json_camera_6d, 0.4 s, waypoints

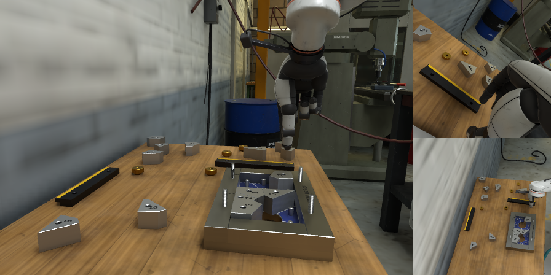R 182 -2 730, -1 98 21, 17 -20 96, 33, tips 21 29 177, 22 104 178, 9 62 104, -14 58 93, -30 55 84. Base. Camera 243, 1 -98 -20
{"arm": {"position": [0.182, -0.002, 0.730], "rotation": [-0.985, -0.045, 0.167, 0.173, -0.201, 0.964], "gripper": 0.033, "thumb": [0.021, 0.029, 0.177], "index": [0.022, 0.104, 0.178], "middle": [0.009, 0.062, 0.104], "ring": [-0.014, 0.058, 0.093], "little": [-0.030, 0.055, 0.084]}, "base": [0.000, 0.000, 0.000]}

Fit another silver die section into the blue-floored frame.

{"arm": {"position": [0.226, -0.027, 0.888], "rotation": [-0.945, -0.075, 0.319, 0.327, -0.220, 0.919], "gripper": 0.033, "thumb": [0.021, 0.029, 0.177], "index": [0.021, 0.104, 0.178], "middle": [0.009, 0.062, 0.106], "ring": [-0.014, 0.058, 0.094], "little": [-0.030, 0.056, 0.085]}, "base": [0.000, 0.000, 0.000]}
